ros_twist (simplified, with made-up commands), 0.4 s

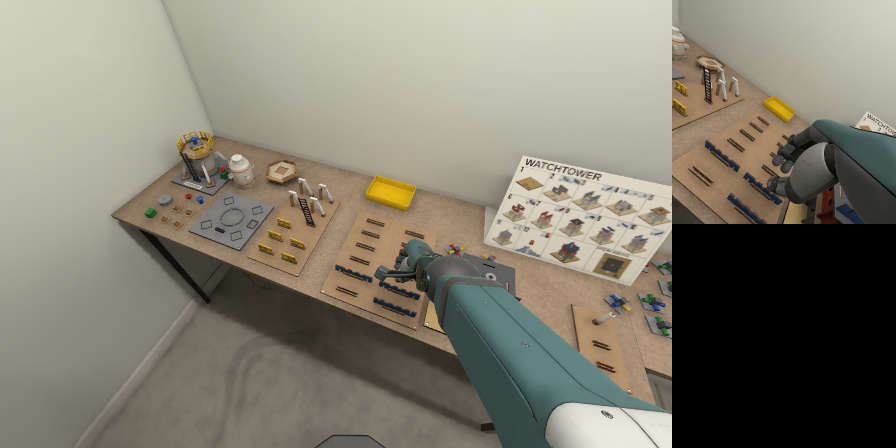R 83 550 205, -18 8 -98, 33 94 2, 14, tips 16 32 124, 24 61 126, 7 62 125. Base. Head 91 50. Camera -61 250 732, -1 64 -77, 100 1 0

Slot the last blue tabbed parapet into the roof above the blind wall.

twist: {linear: {x: 0.018, y: -0.007, z: -0.155}, angular: {x: 0.00, y: 0.02, z: -0.06}}
gripper: {position: 0.014}
thumb: {thumb_x: 0.000, thumb_y: 0.000, thumb_z: 0.000}
index: {index_x: 0.000, index_y: 0.000, index_z: 0.000}
middle: {middle_x: 0.000, middle_y: 0.000, middle_z: 0.000}
cmd_vel: {linear: {x: 0.000, y: 0.000}, angular: {z: 0.000}}
head: {pan: 0.00, tilt: 0.00}
